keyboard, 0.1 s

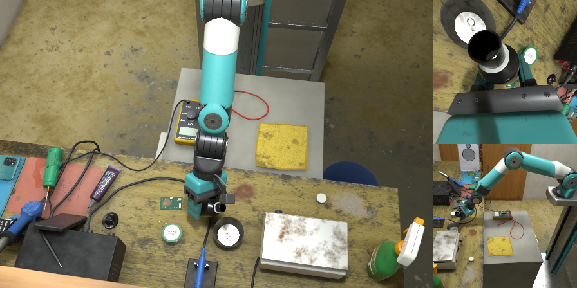R -47 998 333, -14 80 -59, -74 -48 -47, 44. Camera 1814, -1 89 46, 100 1 0

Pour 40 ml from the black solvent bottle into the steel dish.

> a7 f3 s2 i1 e1 j4 x4
